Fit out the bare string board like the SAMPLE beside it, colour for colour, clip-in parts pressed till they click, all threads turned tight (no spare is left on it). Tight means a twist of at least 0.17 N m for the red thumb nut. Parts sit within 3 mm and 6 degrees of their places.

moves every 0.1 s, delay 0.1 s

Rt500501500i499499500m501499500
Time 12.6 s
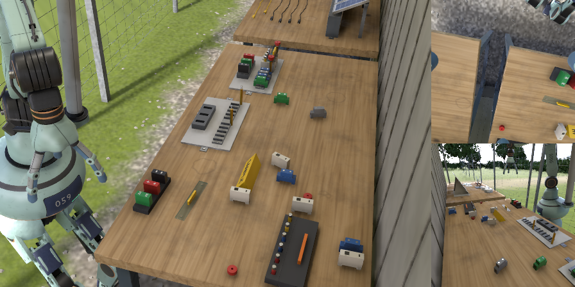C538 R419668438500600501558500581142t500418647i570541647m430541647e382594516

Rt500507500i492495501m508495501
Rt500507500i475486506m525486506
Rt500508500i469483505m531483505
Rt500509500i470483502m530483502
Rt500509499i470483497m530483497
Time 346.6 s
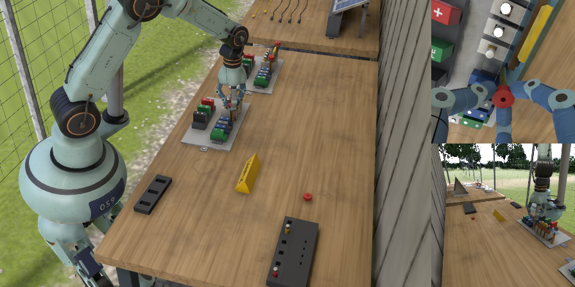C538 R515716583500600499590500457018t500483645i514509646m485510646e452608542

R500500500500504500500
R500500500501504500500
R500500500501503500500
R500500500500502500500
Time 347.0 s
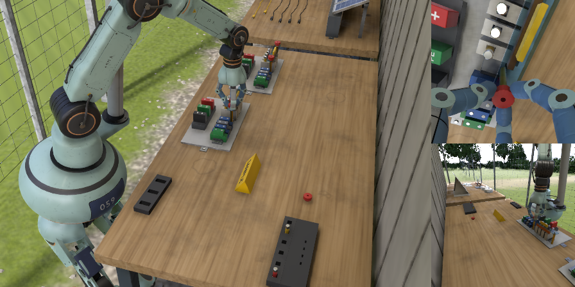C538 R515716583500600500588500453018t500483645i514509646m485510646e452608542

Ri473494485m521478483
hold
hold
Rt500510495i486495493m512490493
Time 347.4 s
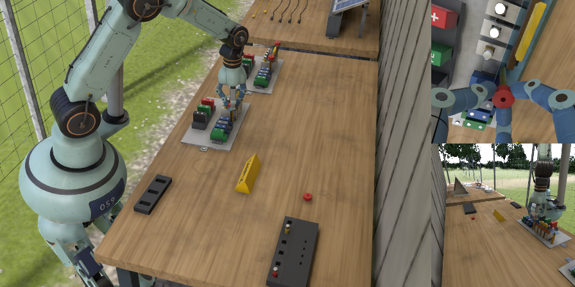C538 R515716583500600500588500452018t500483645i514510646m485509646e452608542

Rt500501500i500499500m501500500
Rt500498500i502500500m498501500
Rt500496500i503502500m496501500
R500500500t500492500i507504500m492503500
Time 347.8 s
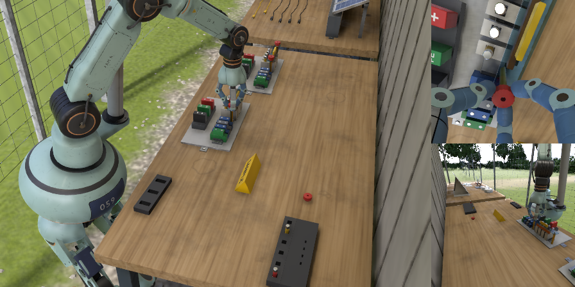C538 R515715583500600500588500452022t500481646i516510646m484511646e452608542

Rt500491500i508505500m492503500
Rt500494500i506503500m495502500
hold
R500499500t500500501
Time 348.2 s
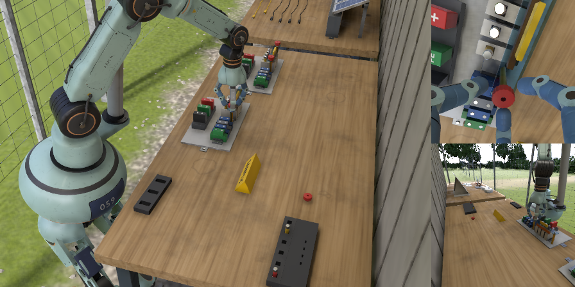C538 R515715583500600500588500452039t500472646i523514646m477514646e452608542

R500498500i500500501
R500494500
R500487499
R503477494
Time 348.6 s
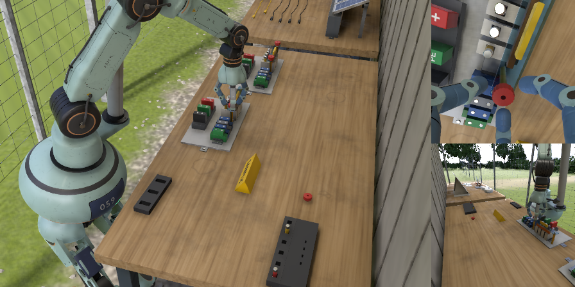C538 R515713583500600500588500452039t500473647i524514647m477514646e451607541

R508466485500498500500
R516471473500494500500
R523490460500489500500
R528506453499485500500
